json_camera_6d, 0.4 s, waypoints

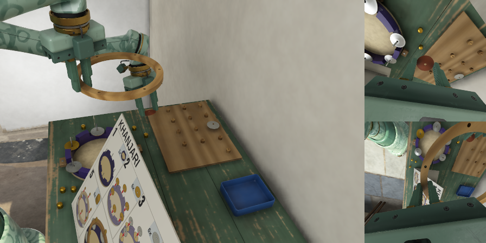R -212 -80 635, -6 78 63, 72 -40 57, 15. L -109 -39 972, 14 89 43, 76 -37 53, 42. Base. Camera 676, 6 -78 -62
{"right": {"position": [-0.212, -0.080, 0.635], "rotation": [-0.687, -0.489, 0.537, 0.724, -0.396, 0.566], "gripper": 0.015}, "left": {"position": [-0.109, -0.039, 0.972], "rotation": [-0.633, -0.255, 0.731, 0.762, -0.374, 0.529], "gripper": 0.042}, "base": [0.000, 0.000, 0.000]}

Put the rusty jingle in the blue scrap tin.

{"right": {"position": [-0.212, -0.080, 0.634], "rotation": [-0.687, -0.490, 0.536, 0.724, -0.397, 0.564], "gripper": 0.000}, "left": {"position": [-0.024, -0.024, 0.980], "rotation": [-0.752, -0.072, 0.655, 0.608, -0.459, 0.648], "gripper": 0.033}, "base": [0.001, 0.000, -0.001]}
